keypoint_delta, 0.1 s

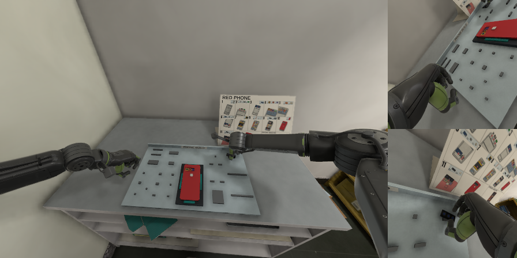R 207 534 462, 0 100 1, 48 -1 88, 11, tips 18 28 106, 18 66 108, 6 43 74, -10 40 66, -21 39 60. L -269 488 332, 0 100 0, -49 1 -87, 5, tips 17 -32 107, 18 -61 108, 6 -43 75, -10 -40 67, -21 -39 60. Base. Camera 559, 0 61 79, 100 0 0

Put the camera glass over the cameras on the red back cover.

R496508503496500497504500503t500500500i500499500m500500500l500500500 L500500500497500496502500504t500500500i500500500m500500500r500500500l500500500 B500500500
